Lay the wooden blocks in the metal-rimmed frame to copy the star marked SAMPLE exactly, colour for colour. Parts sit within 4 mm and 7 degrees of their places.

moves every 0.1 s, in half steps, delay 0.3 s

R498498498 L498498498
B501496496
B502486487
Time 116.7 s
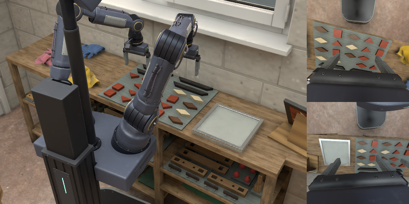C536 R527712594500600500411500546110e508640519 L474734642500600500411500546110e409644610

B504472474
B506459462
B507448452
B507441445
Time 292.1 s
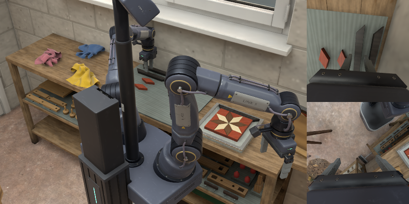C536 R590717458500600500472500596110e515637469 L486777706500600500558500581037e457687640

hold
hold
L500508498
L500518496
L500528496
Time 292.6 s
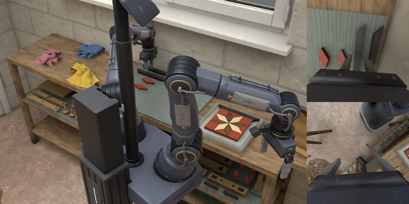C536 R590717458500600500472500596110e515637469 L486777706500600500558500581037e457687640

L500528498
L498522498
L498512498
L498504498
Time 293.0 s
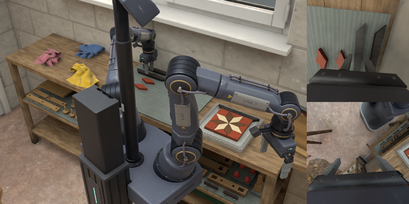C536 R590717458500600500472500596110e515637469 L487782705500600500558500581037e457689641

hold
L500500498500500500483
hold
L500498498
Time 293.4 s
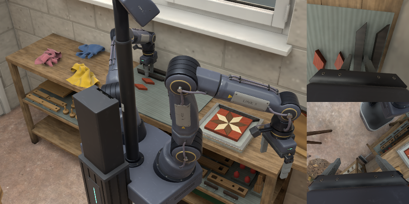C536 R590717458499600500472500596110e515637469 L486784705500600500558500581037e457691641

hold
hold
hold
hold
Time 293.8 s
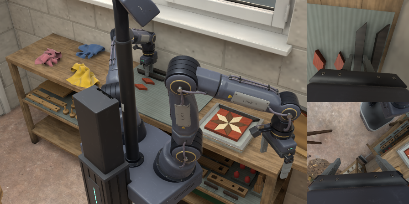C536 R590717458499600500472500596110e515637469 L486784705500600500558500581025e458691641

L500498498500500500492
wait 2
L498494498
L498488496
L499474486500498500500
L503462474500494500500
L518454449500484500500
L537456424500472500500e497430466
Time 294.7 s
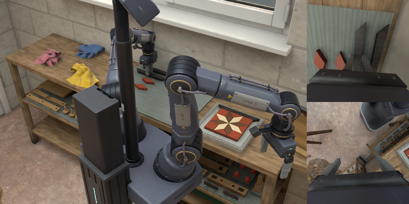C536 R590717459499600500472500596110e515637469 L486783705500600500558501581025e457690641

L560466401500460500500
L575480389500454500500
L583492382500450500500
L579496385498450500500
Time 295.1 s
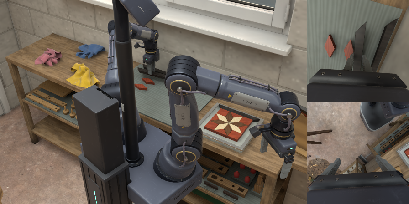C536 R590717458500600500472500596110e515637469 L491775693500600500546500589025e456679636

L583498382498448500500
L583498384500448500500
L585498382500448500500
L581498387500450500500
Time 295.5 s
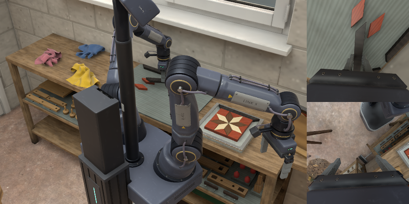C536 R590717458499600500472500596110e516637469 L509774669500600500512500599025e464667627

L583498384498448500500
L583498384498448500500
L585498384500448498500
L583498386500448500500
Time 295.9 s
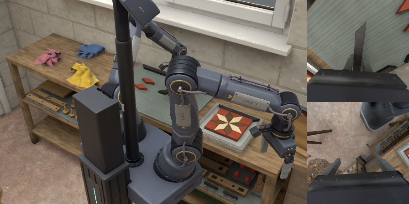C536 R590717458500600500472500596110e515637469 L526774645500600500475499597025e476660618

L583500384500448500500
L581502387500450500500
L568504405500458498500
L556508420500464498500
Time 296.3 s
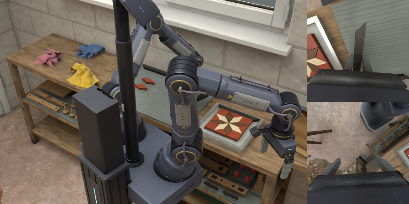C536 R590718458500600500472500596110e515637469 L544774621500600500441500581025e491658607

L534510449500476498500
L517510475500488500500
L504508492
hold
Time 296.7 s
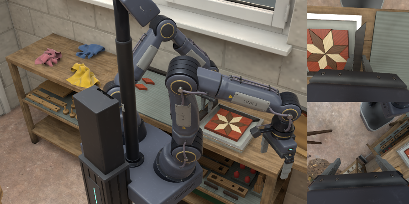C536 R590718458499600500472500596110e515637469 L558775602500600500420500561025e504659593

L498500500
hold
hold
hold
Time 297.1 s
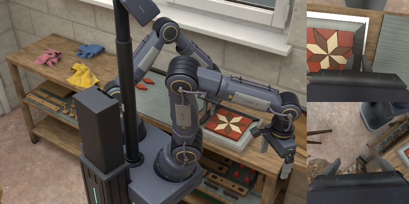C536 R590718458499600500472500596110e515637469 L559777600500600500419500558025e507660591

hold
L496498502
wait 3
L500504500
L500510498
L500514498
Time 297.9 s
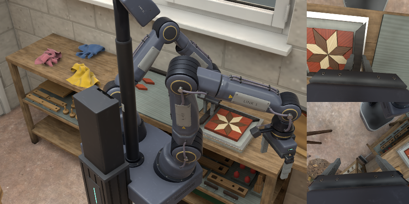C536 R590718458499600500472500596110e516637469 L559777601500600500419500558025e507660591

L500512500
L502508500
L502504496
L502502494
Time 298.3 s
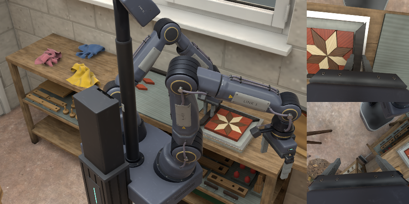C536 R590718458499600500472500596110e516637469 L560779600500600500419500558025e508662591

hold
L500502498
L498506500
L498506500
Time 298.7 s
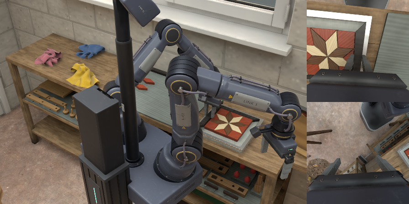C536 R590718458499600500472500596110e516637469 L560780600500600500419500558025e509663591

L498504500500500498510
L498500500500500498504
hold
hold
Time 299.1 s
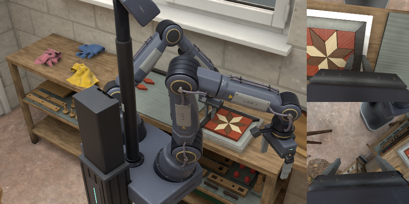C536 R590718458499600500472500596110e516637469 L561782600500600500419500558025e510663591

hold
hold
hold
hold
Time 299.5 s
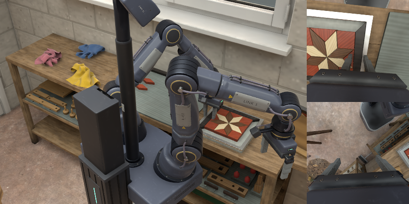C536 R590718458499600500472500596110e516637469 L561782600500600500419500558029e510663591

L498496500
L498492502
L494482506
L485472511500500500508
L463466530
L442468552
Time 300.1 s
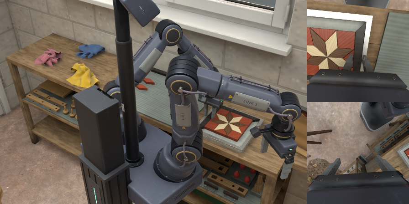C536 R590718458499600500472500596110e516637469 L560781600500600500419500558029e510663591

L419476573
L406486584
L400494592
L398498594
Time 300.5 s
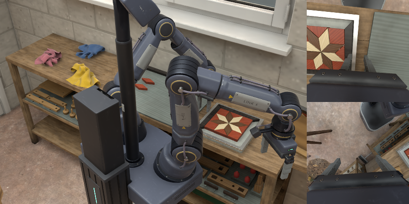C536 R590718458499600500472500596110e516637469 L552774608500600500419500558037e503658594

L396500594
L398500592
L398498594
L398498594
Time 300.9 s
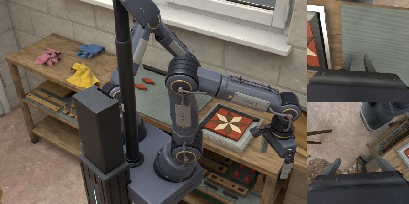C536 R590718458499600500472500596110e516637469 L531773627501600500419500558037e488654603

L396498594
L398500592
L400500590
L400498592
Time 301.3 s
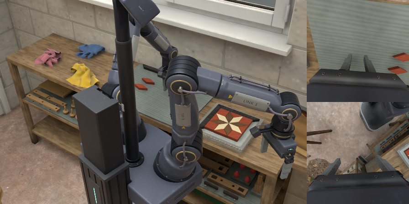C536 R590718458499600500472500596110e516637469 L510773646500600500419500558037e475654612

L398498592
L398498592
L402500590500500500500
L402500590
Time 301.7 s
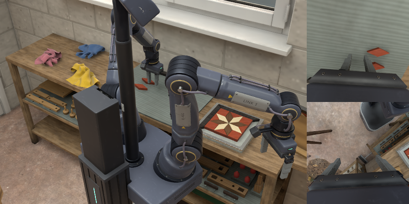C536 R590717458499600500472500596110e516637469 L489773666500600500419500558037e463657618

L400500592
L402502588
L415506576
L429510563
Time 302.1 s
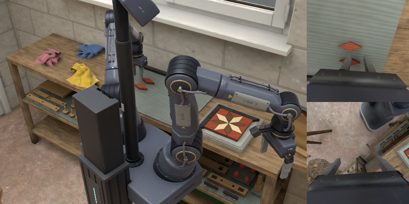C536 R590717458499600500472500596110e516637469 L468774685500600500419501558037e454664626

L458512538
L479512519
L492508506
hold
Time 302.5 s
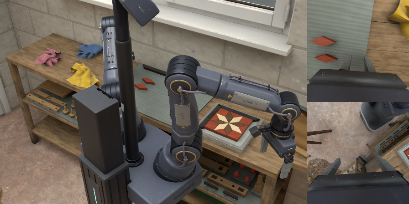C536 R590717459499600500472500596110e516637469 L452775700500600499419501558037e448674633

L500500498
hold
hold
hold
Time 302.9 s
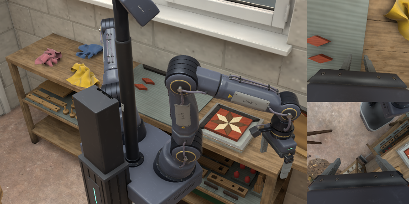C536 R590717459500600500472500596110e516637469 L450777702500600500419500558037e447678635

hold
hold
L500496496
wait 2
L500498498
hold
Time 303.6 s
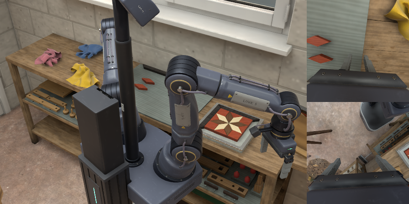C536 R590717459500600500472500596110e516637469 L450777702500600500419500558037e447677635

L502498498
L506498498500496500500
L512498501502488500500
L534500507504468498500
L556500512504446494500
L577500517504426492500
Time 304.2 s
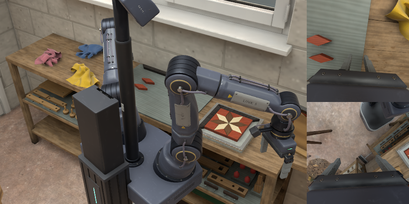C536 R590717459500600500472500596110e516637469 L451777702500600500418500557037e448677635

L593500522504412490500
L601498524504406490500
L601500524505404488500
L601498524505404486500
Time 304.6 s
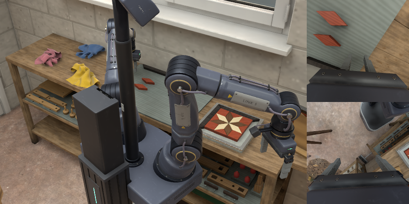C536 R590717459500600500472500596110e516637469 L464778705503600504402503518037e454678636

L595498522503408486500
L587496520501418486500
L567498515501434488500
L544498510500456490500
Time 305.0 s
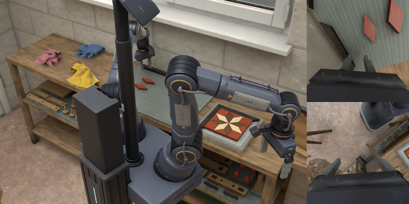C536 R590717459500600500472500596110e516637469 L485778711507599510413511452037e467682636

L524498505502478494500
L506498502502492498500
hold
hold
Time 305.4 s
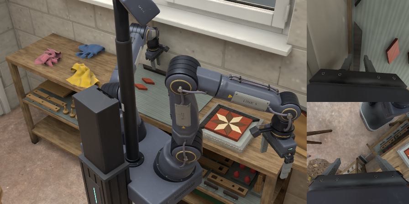C536 R590717458499600500472500596110e515637469 L498778714510599514441517421037e477686636

hold
L500498498
L502504498
L504516498
L504526498
L502532498
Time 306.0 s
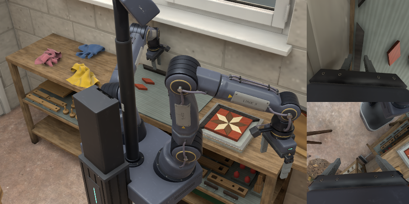C536 R590717458499600500472500596110e515637469 L498778714510598515442518420037e477686636

L502528500
L500518498
L498508498498500500500
L496500496
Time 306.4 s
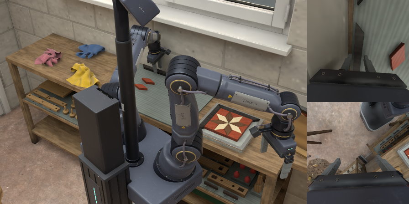C536 R590717458499600500472500596110e515637469 L499784714510598514442517420037e478689637

L492498490494500504500
L487494479490502508500
L481494473485500511500
L479494471483500511500
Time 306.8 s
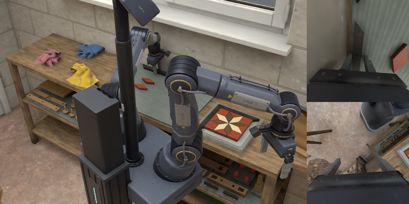C536 R590717458499600500472500596110e515637469 L499785713510599513442516420037e478691638

L483496477488500509500
L489498485492500508500
L494498492
hold
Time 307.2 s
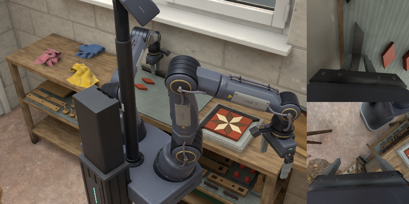C536 R590717458499600500472500596110e515637469 L495785708502600503441504419037e479691638

hold
L498498498500500500483
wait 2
L500498498
hold
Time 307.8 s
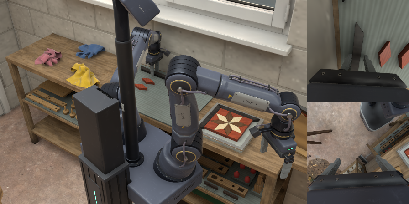C536 R590717458499600500472500596110e515637469 L494785707500600500441500419037e480692638

hold
hold
L500498498500500500492
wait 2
L498496498
L496492494
L495484482500502500500
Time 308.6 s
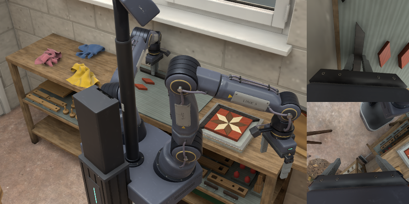C536 R590717458499600500472500596110e515637469 L494785707500600500441500419025e480692638

L497474468500506500500
L517464443500512500500
L536458419500520500500
L560462401500528500500
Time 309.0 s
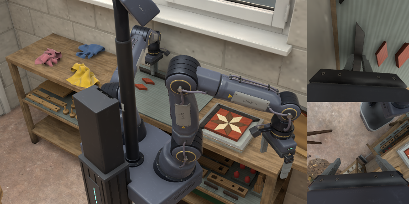C536 R590717459499600500472500596110e515637469 L494783705500600500441500420025e479690637

L577470391500534500500
L589480386498538500500
L589488388498538500500
L591494388498538500500
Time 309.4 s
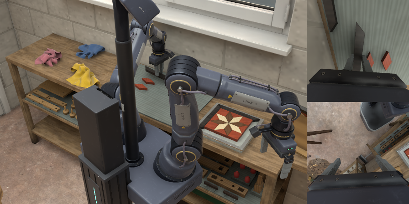C536 R590717458500600500472500596110e515637469 L503776688500600501428501430025e482674628

L591498390500536500500
L593498386500538500500
L589498388500538500500
L589498390500536500500
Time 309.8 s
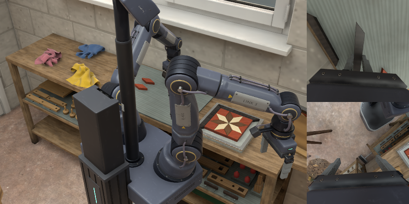C536 R590717458499600500472500596110e515637469 L522774664500600500412500453025e488664616

L589498390500536500500
L591498388498538500500
L589498392498538500500
L589498392500536498500
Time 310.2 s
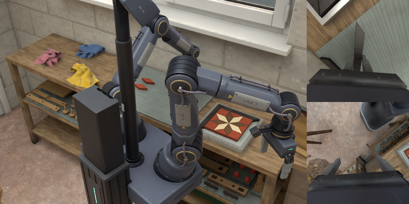C536 R590718458499600500472500596110e515637469 L542774641500600501403500478025e497661606

L589498392500536498500
L591498388500538498500
L591500390500538500500
L591498388500538500500
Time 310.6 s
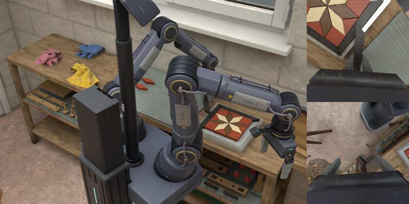C536 R590718458499600500472500596110e515637469 L561773618500600500400500504025e506662596

L591498388500538500500
L589500392498536498500
L587502394498536498500
L574504409500532498500
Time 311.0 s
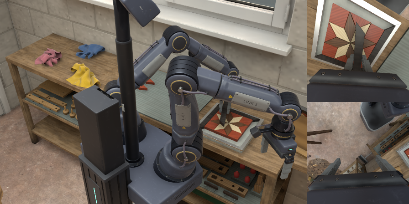C536 R590718458499600500472500596110e515637469 L580773595499600500405499532025e517668585

L559508427500524498500
L538512452500516498500
L517510477500508500500
L504506492
